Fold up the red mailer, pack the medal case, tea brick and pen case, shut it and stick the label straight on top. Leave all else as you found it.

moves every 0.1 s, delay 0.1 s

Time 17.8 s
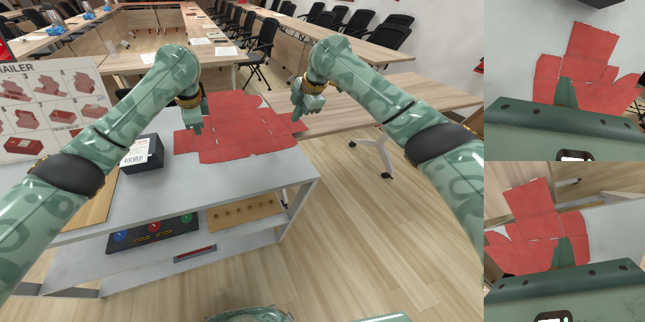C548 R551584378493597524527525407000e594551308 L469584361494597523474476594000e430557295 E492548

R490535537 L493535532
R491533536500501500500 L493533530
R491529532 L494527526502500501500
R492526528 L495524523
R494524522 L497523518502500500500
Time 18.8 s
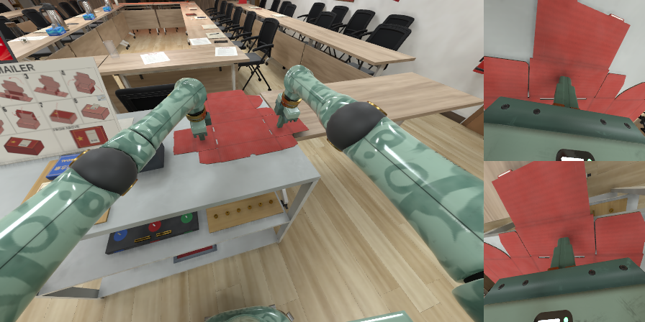C548 R545606398493597523526523406000e556544314 L465606377494597523475476594000e444556297 E492548

L500499500
hold
hold
B502499500
B505498500
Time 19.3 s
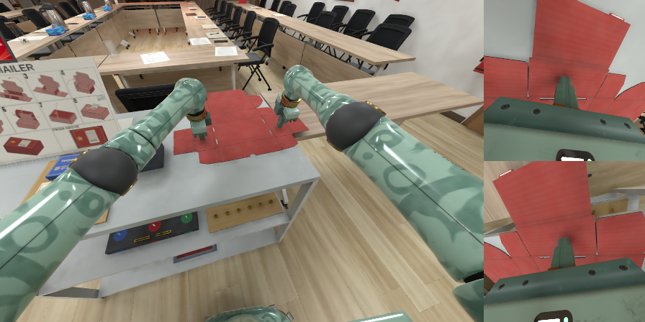C548 R545606398494597523526524407000e556544314 L465606378494597523475476594000e444556297 E492548

B509497500
B511496500
B513495500
B513495500
B512495500
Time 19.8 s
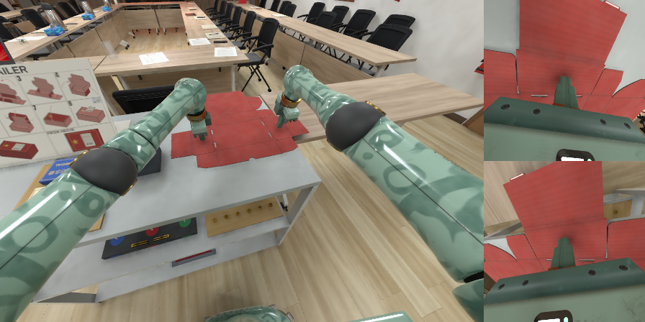C548 R545606398494597523526524407000e556544314 L465607377494597523475476594000e444556296 E492548

B509496500
L500499499 B506498500
hold
R500499499
hold
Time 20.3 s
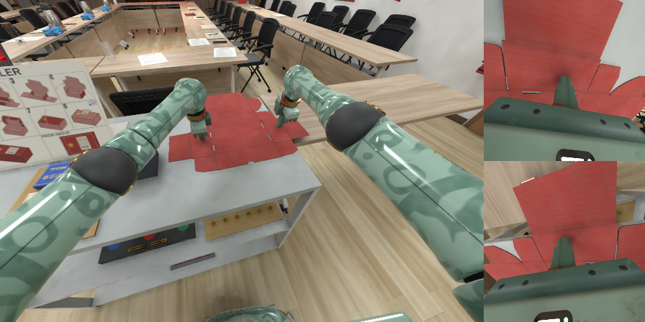C548 R545606398494597523526524407000e556544314 L465607377494597523475476594000e444556296 E492548

hold
hold
hold
R496500496e525515500 L500499493
R494500490e544528497 L501499487
R495501484e542528495 L501500484
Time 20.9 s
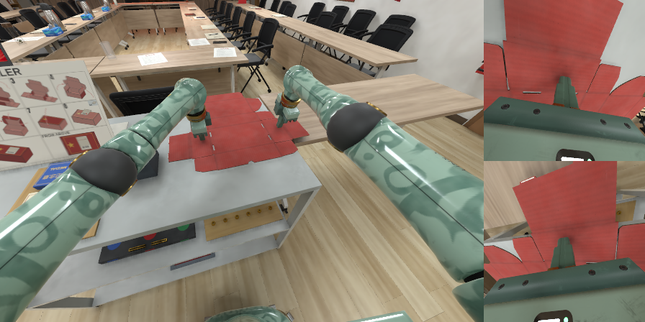C548 R544606397494597523526524407000e565550314 L465607376494597524474476594000e441559295 E492548

R496501486e526519495 L500502485
R496506490e512513495 L499506489
R497508495e504508496 L500508494
R499506498
L501505498
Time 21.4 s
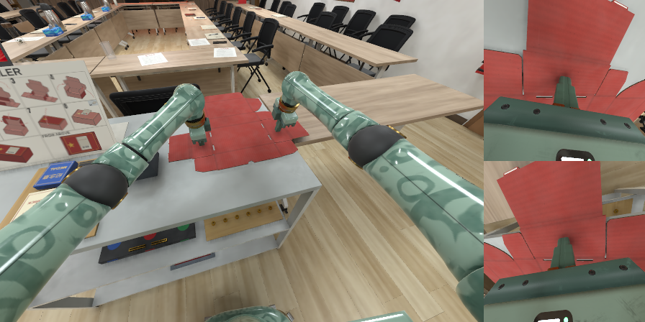C548 R543608393494597524526525407000e572555312 L465608371494597524474475593000e436564294 E492548

hold
hold
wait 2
R501505493 L502506493
R504506482500500500500 L505506482
R507506472 L508506472
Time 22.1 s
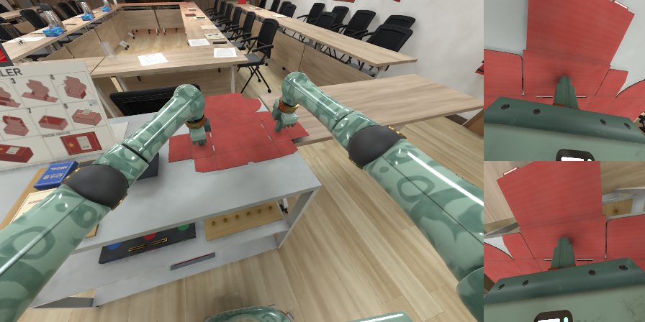C548 R543608392494597524526525407000e577558311 L466608370493597525474474593000e434566293 E492548

R508507468 L509507467498500500500
R508508468 L508507467
R508507468 L508507466
R507506467 L507507466
R507505467 L507507467
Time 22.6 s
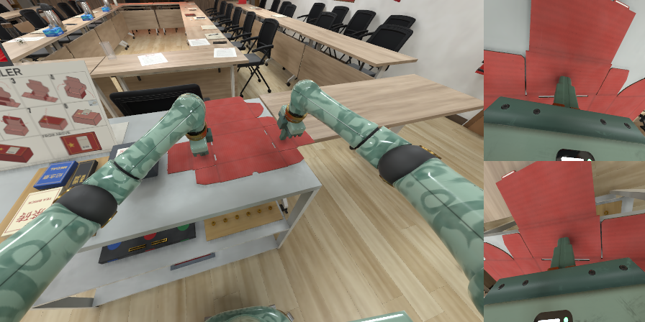C548 R546608376494596526526527407000e594564304 L469607355493596526474473593000e427575287 E492548

R506505467 L506506466497500500500
R506505467 L506506466
R505506467 L505506466
R504506467 L504507466
R504507466 L504507465
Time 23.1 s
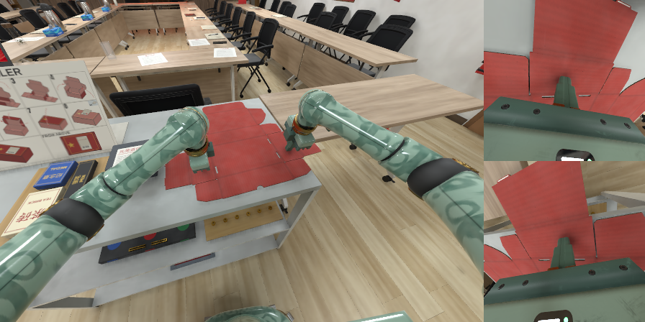C548 R549608362494597525526526407000e604565298 L472607340493596526474473593000e421577284 E492548

R504507466 L504507465
R503507466 L503507465
R503507466 L503508465497500500500
R502506466 L502507464
R502506465 L502507464
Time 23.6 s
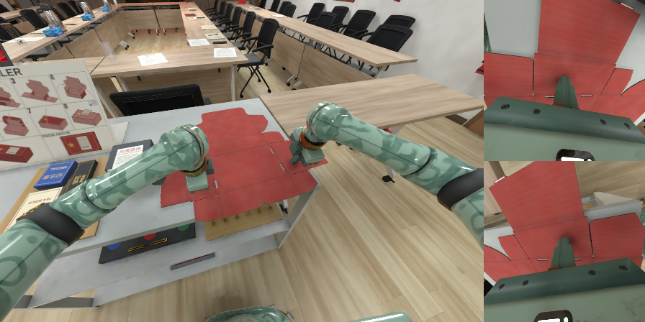C548 R550607344493596526526527407000e615564290 L474607323494596526474473593000e412575281 E492548

R501506471 L501507470
R500507484 L501507482
R500506493
R500506497
hold
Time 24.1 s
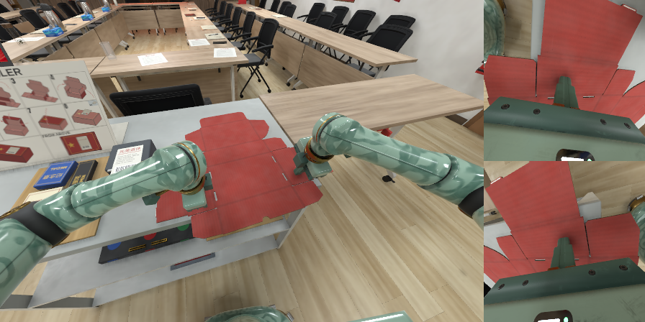C548 R551608335494597525526526407000e618563288 L474607314494597525474474593000e410574280 E492548

R495501499497499501510 L502496497499500501527
R485492503494498504508 L507476495501500501500
R473489506490497508514 L518465493504499502540e510453527
R466490511489497511500 L534473489506498503540
R464496511487497512520 L547488485508498503540
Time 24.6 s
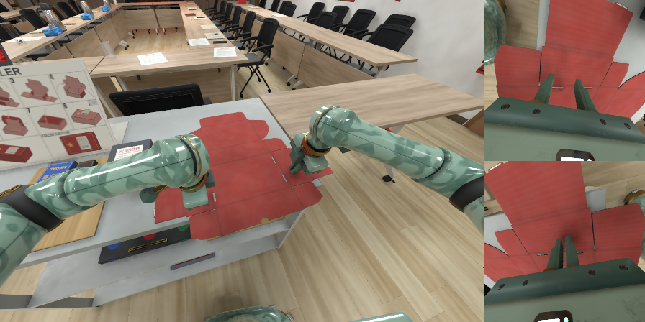C548 R545605337488598518527520406021e614563291 L477599312492596528474471592040e411564286 E492548

R464500511487497512500 L552497484509499503517
R463499512487496513509 L552498483508499503500e561479519
R463498511487496513500 L552499483507499503500e563482512
R466500511489497511500 L546506485505499502500e555493505
R471504510493498508500 L533519489e536512498
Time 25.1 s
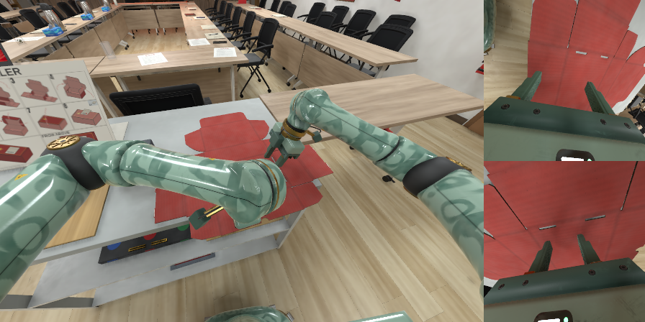C548 R524604343465593490531502405050e596566302 L506596303485589542474455586085e445549298 E492548

R478510507496499505500 L518528493e518526494
R488512504 L507528497e504529493
R496510502 L502521498e498524494
R499507500 L500511499
L499504500
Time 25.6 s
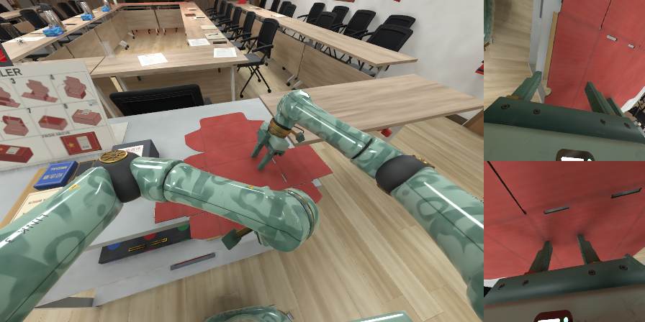C548 R517607346459590485532499405049e590568304 L513608300485589543473455585085e450559296 E492548

hold
hold
hold
L500500501
L500500502
hold
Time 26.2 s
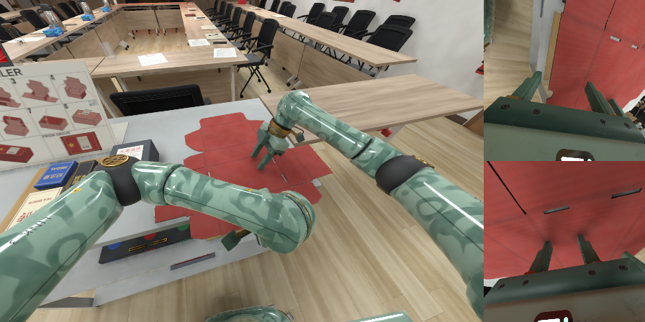C548 R517607346459590485532499405049e590568304 L513608300485589543473455585085e450560296 E492548

hold
hold
R500507500
R500509500
R500510500
hold
R499511500
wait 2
L496497508501500499500
L493493513503501499500
L494486512
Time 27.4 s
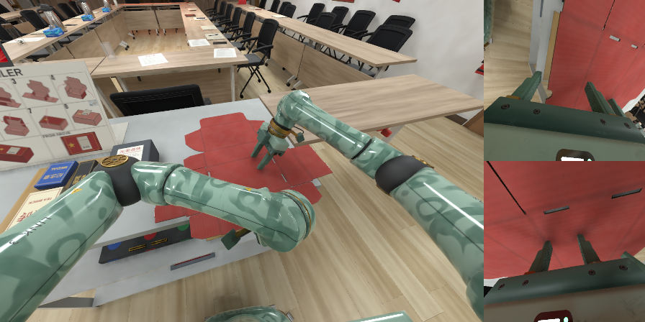C548 R517607347459590485532499405049e590568304 L512607303486589544473454584085e447560296 E492548

L497479507
L498473508501500500500e499468507
L497470512502500501497e499464507
L496470518504499501500
L495473522505499501489
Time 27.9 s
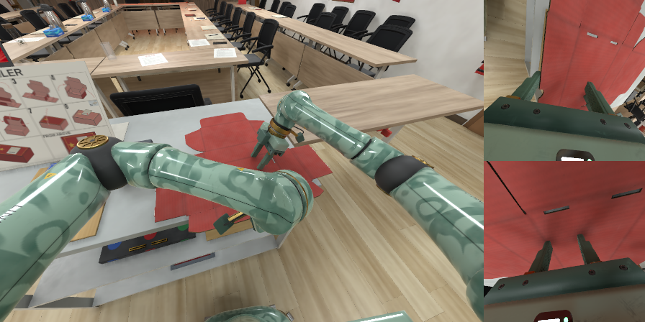C548 R517607347459590485532499405050e590568304 L510595307486587546475452584083e446546299 E492548

L494478524505499501500
L493486524504500501485
L493495524499500499500
L493502524493500497484e487523497
L493511525487500495500
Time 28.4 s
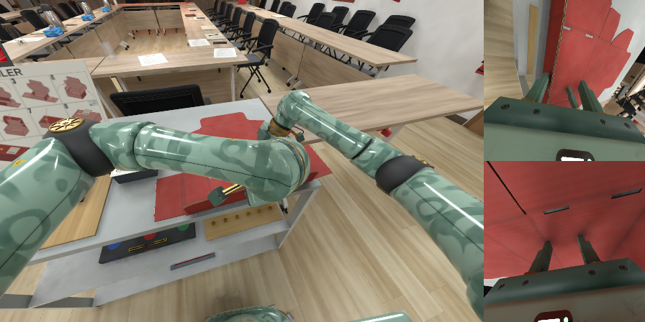C548 R517607347459590486532499405049e590568304 L507588318485587548474450583044e441546299 E492548

L493517525484500495482
L493523521483500494500
R500512499 L495524515484500494500
L497518508489500496500
L499511503
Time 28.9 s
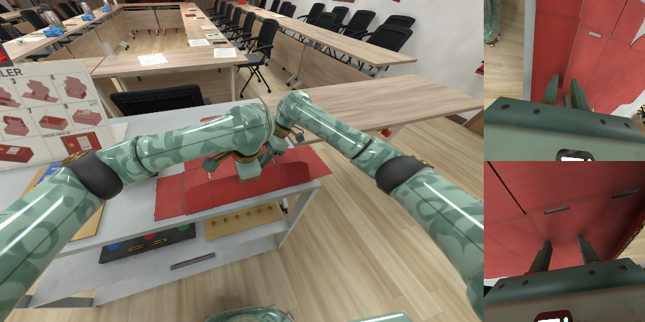C548 R517607347459590486532499405049e590568304 L504596327493597524471475592024e438558296 E492548

hold
hold
hold
hold
hold
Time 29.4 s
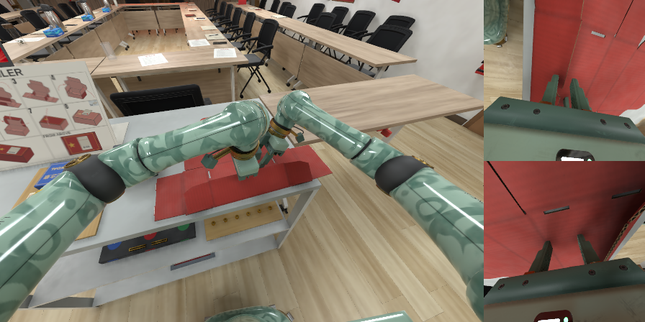C548 R517607347459590486532499405049e590568304 L504597328495598520471479593024e438559296 E492548

hold
hold
hold
L500497496501500501503
L500489490503501502503
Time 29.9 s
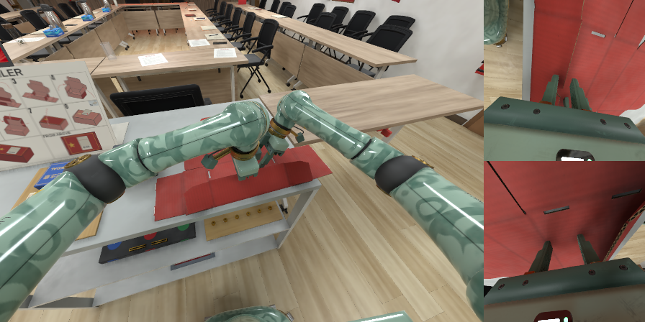C548 R517607347459590486532499405049e590568304 L504597327494598520471479593024e438558296 E492548

L503483483505501502500
L505480476504501502496e500478505
L501475465500500501500e496469505
L493471457496500499488e488462504
L479478452492500498500e475469500
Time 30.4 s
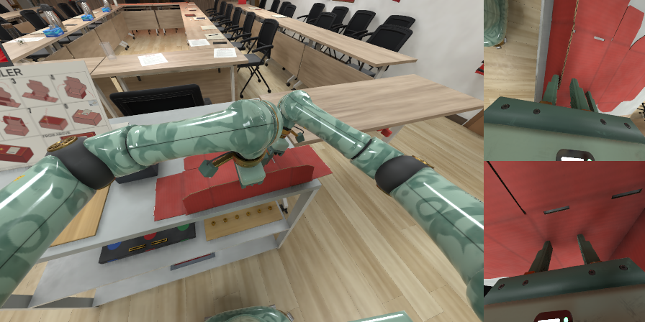C548 R517607347459590486531499405049e590568304 L504586314493596525472474592011e435544298 E492548

L467489450490500498489e464482495
L461497450488499497500e458493490
L460503452488499497500e457501487
L464520461487500498500e461520484
L470537471488500498500e467539481
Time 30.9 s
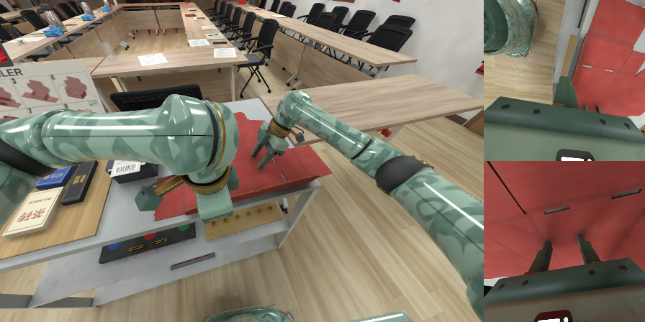C548 R517607347459590486531499405049e590568304 L489582292498599511471489595000e419541295 E492548

L480551485492500499500e476552479
L487554499e485553478
L489538521e490537482
L487518537e491519487
L484504540e490507491
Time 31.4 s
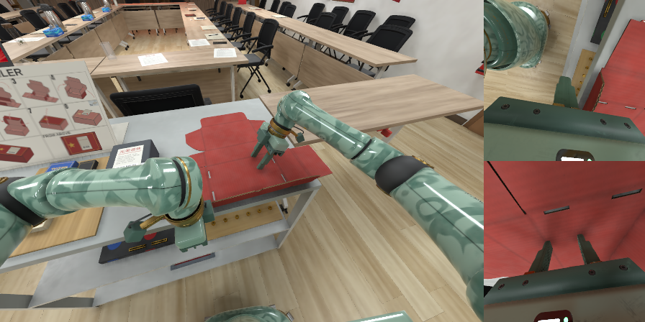C548 R517607347459590486531499405049e590568304 L479604288500600500471500596000e407563285 E492548

L482500534
L486500534
L494500536
L505500537
L514500535
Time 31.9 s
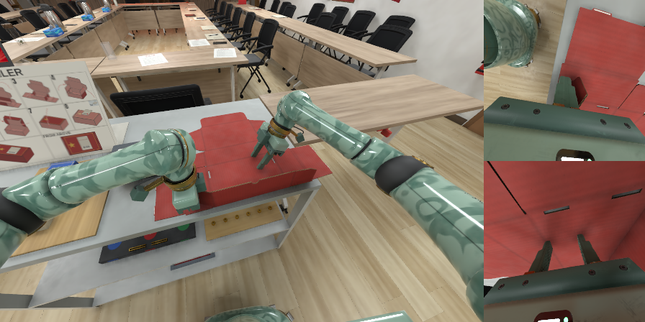C548 R517607347459590486531499405049e590568304 L472605309500600500471500596000e407565284 E492548

L523500530501500499500e529504514
L530500523e532504514
L535500512e533502513
L536500503e531500512
L532500494e525499508
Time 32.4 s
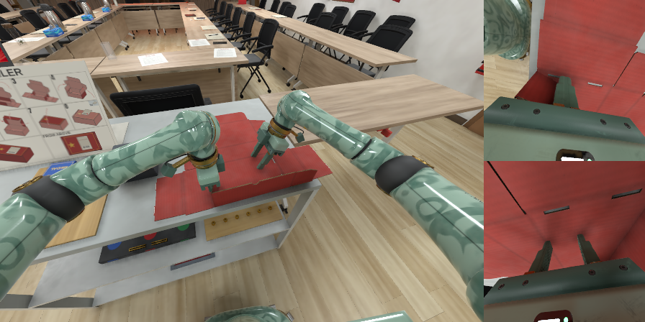C548 R517607347459590486531499405050e590568304 L486605319500600500472500596000e423565291 E492548

L526501490e518499506
L515501492500500500500e510500503
hold
hold
L500500500
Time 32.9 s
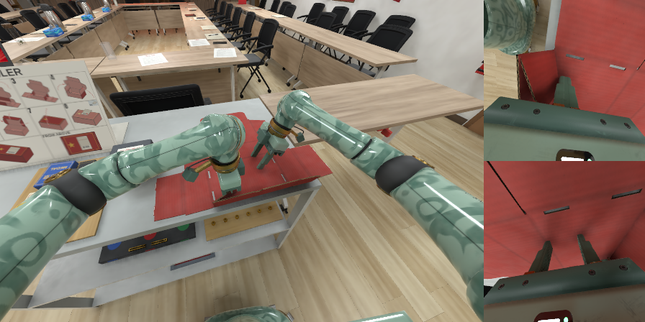C548 R517607347459590486531499405050e590568304 L495605316500600500471500596000e428565292 E492548

hold
hold
L494497505
L484490511
L475479512
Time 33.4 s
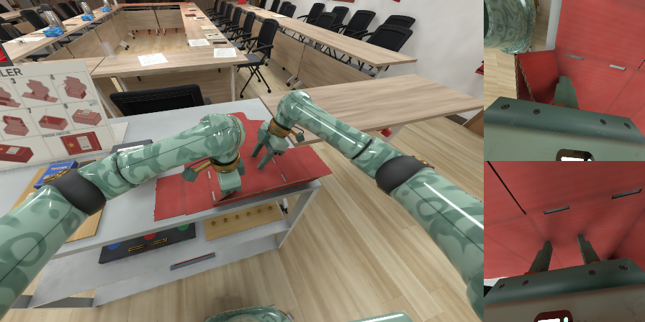C548 R517607347459590486532499405050e590568304 L494604316500600500471500596000e427564292 E492548

L471468507
L474461505499496499500
L479459506499490499500e482466501
L483467511499482500500e488471501
L484480517499475500510
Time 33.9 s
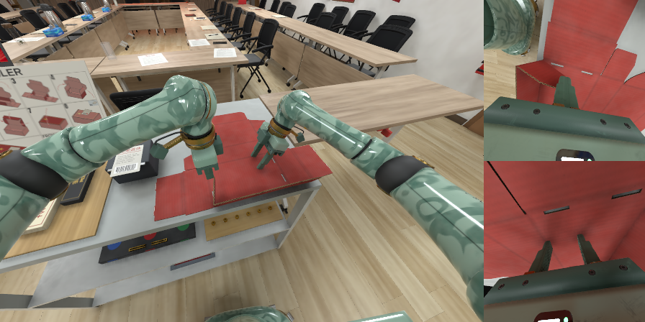C548 R517607347459590486532499405050e590568304 L481586321501600500463500593000e415548293 E492548

L485493523499471499500
L485500525499470498516
L485504526499470499500
L485505526499470499517
L486506526500470499500e500502499
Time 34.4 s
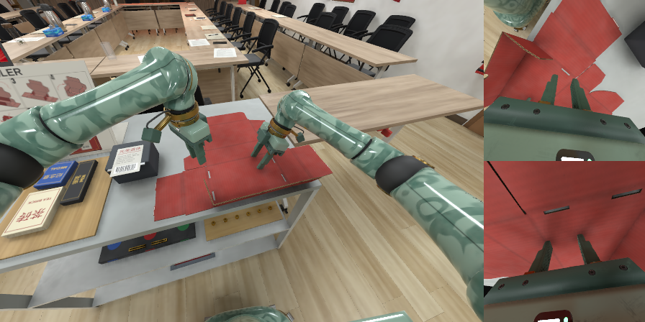C548 R517607347459590486532499405050e590568304 L474583331503600499425503566026e413544292 E492548

L486507526500470499517
L486510525500470499500
L487513525500471499517
L488516522500471498500
L490520519500470498508
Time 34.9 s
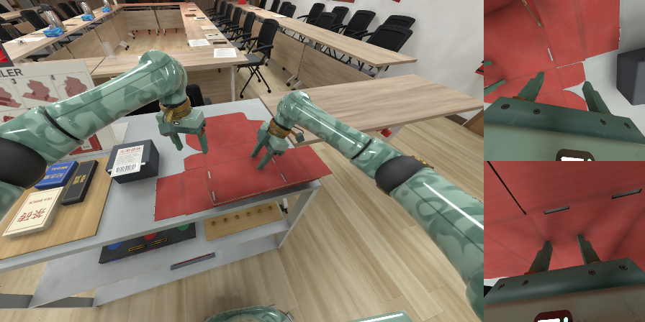C548 R517607347459590486532499405050e590568304 L466589345505600500401505512077e414545293 E492548

L492525515500472499500
L495530512500476500500
L497531509500484500500
L499530506
L500525504
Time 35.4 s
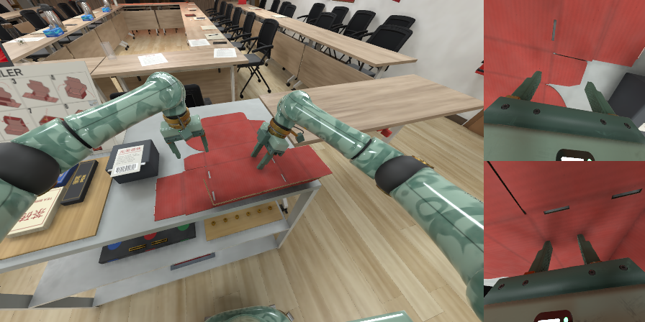C548 R517607347459590486532499405050e590568304 L463601351506600502404506473085e415549293 E492548

L500519502
L499512502
hold
hold
L500504501500500499500
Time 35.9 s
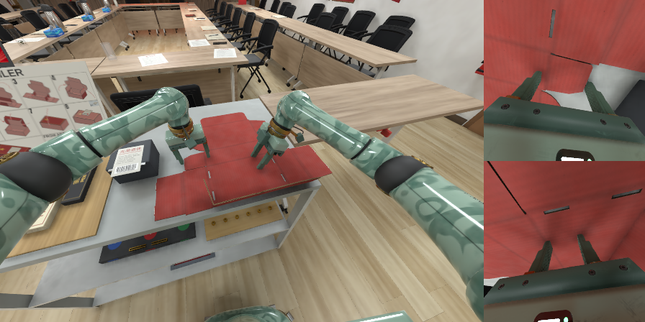C548 R517608347459590486532499405050e589568304 L463608352505600502404505472085e417554293 E492548

L503502502
L506500502
hold
hold
L504501501
hold
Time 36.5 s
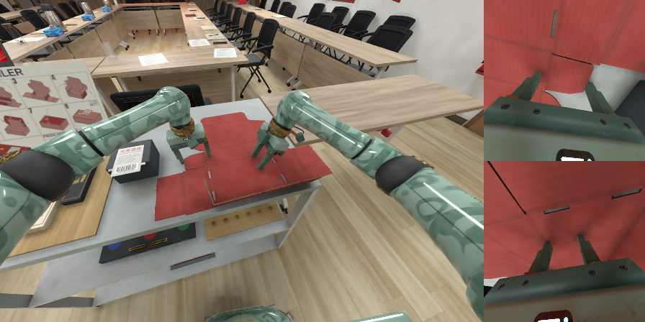C548 R517607347459590486531499405050e590568304 L463608352505600502404505471086e418553293 E492548

hold
L504500501
L504495501
L505489501501500498500
L506484502501500496500
L507483502502500493500
L508480502503500488500
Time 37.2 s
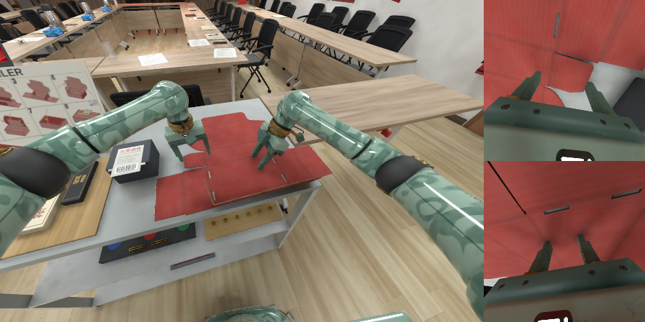C548 R517607347459590486531499405050e590568304 L464603352507600503405507471086e417552293 E492548

L510479502504501484500
L511480502505501483500
L511482503505501484500
L509490502503500489500
hold
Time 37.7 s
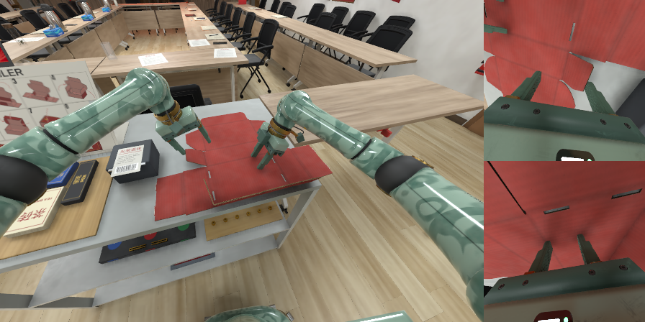C548 R517607347459590486531499405050e590568304 L467593354531595510409533473086e409552289 E492548

hold
L505501501500500497484
L508497501501501494500
L512494502502501490474
L519495503501501490500
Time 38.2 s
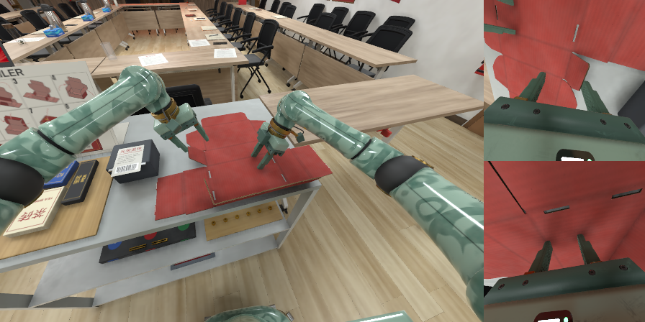C548 R517608347459590486531499405050e590568304 L467591354535593511411537474060e408552289 E492548

L524498505501501492490
L529503506
L529510507499500498490
L529519507498500502500
L526525507497500506496
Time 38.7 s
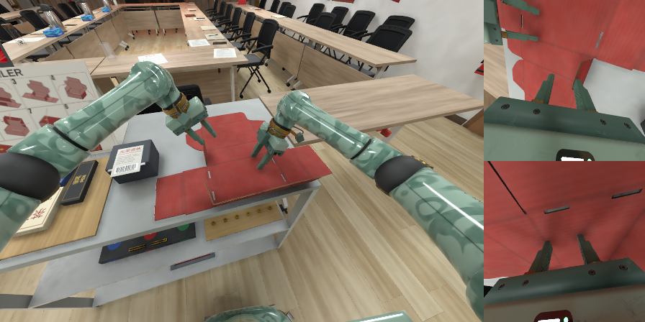C548 R517607347459590486532499405050e589568304 L480591357541591511413542474040e416553292 E492548

L524523508497500509500
L520524507497500512500
R500511499 L515525506496500514500
L510522505496500513500
L505513503498500508500
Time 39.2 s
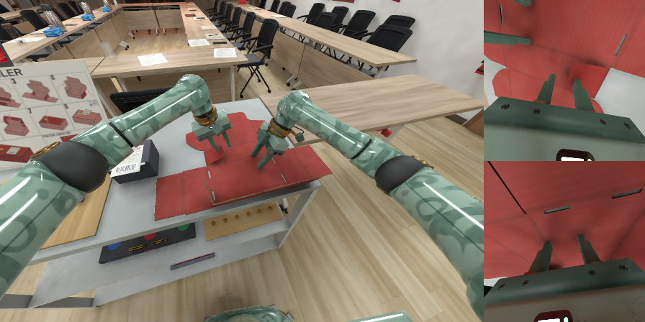C548 R517607347459590486532499405050e590568304 L489603359521598505406522472035e435552297 E492548

hold
L499501501500499501500
hold
L500501500500500500500
R500512499
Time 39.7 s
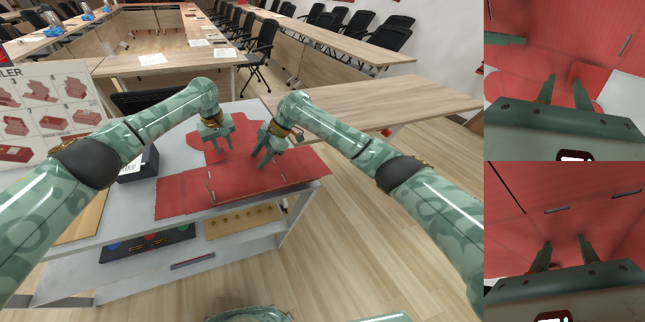C548 R517607347459590486532499405050e590568304 L490604360518598505406519472035e437551298 E492548

hold
L500501501
hold
L497493501
L491480499501500499500
L485469497500500500500
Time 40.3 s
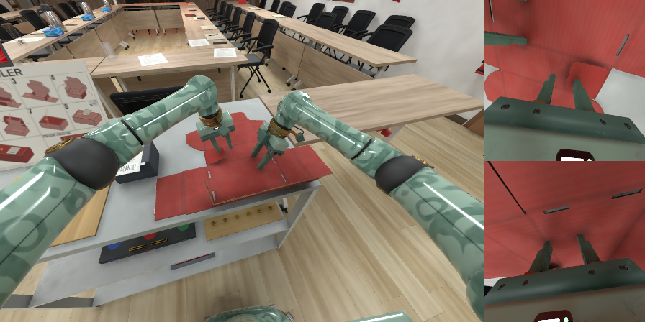C548 R517607347459590486532499405050e590568304 L488600359519598506406520472035e435550298 E492548

L482465496498500504500
R505498499500500498500 L489467492498505506500
R513475499501500497500 L502476485500514505500
R522452496502500495485 L511484479502521503500
R528442490503500491500 L513489476503526502500
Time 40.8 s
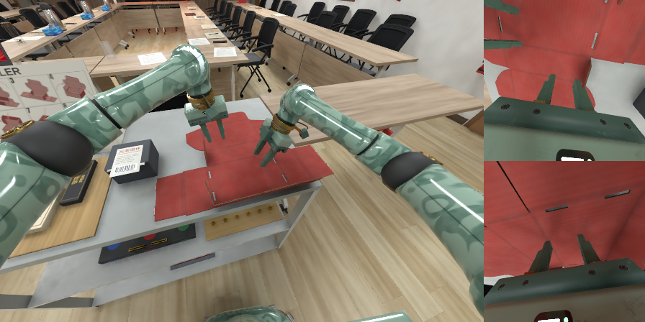C548 R520601346461591486531499405050e592566303 L485586354513599503402514484035e431543297 E492548

R533453479503500488469 L511494477503528502503
R537471465504500487500 L511499478502529502500
R540486453504501487488 L511501477502528502512
R541494447503501487500 L511501476503528501500
R540497445503501487495 L509504477503528501512
